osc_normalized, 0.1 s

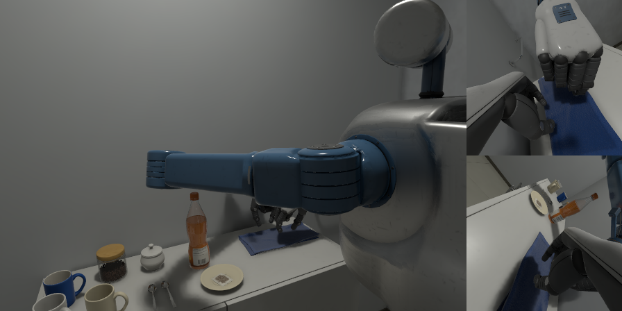R 626 -23 72, 35 0 -94, 4 100 2, 24, tips 21 35 176, 22 99 178, 9 61 106, -14 57 94, -31 55 84. L 729 25 73, -6 0 -100, -9 100 0, 24, tips 21 -35 176, 22 -98 178, 9 -62 106, -14 -57 94, -30 -56 85. Camera -349 626 636, 90 -39 -21, -40 -91 -5

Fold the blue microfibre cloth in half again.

[0.007, 0.037, -0.012, -0.003, -0.001, 0.021, 0.65, 0.000, 0.000, 0.000, 0.000, 0.000, 0.000, 0.000, 0.000, 0.000, 0.000, 0.000, 0.000, 0.000, 0.000, 0.000, 0.004, -0.033, -0.013, -0.006, -0.002, -0.033, 0.65, 0.000, 0.000, 0.000, 0.000, 0.000, 0.000, 0.000, 0.000, 0.000, 0.000, 0.000, 0.000, 0.000, 0.000, 0.000]
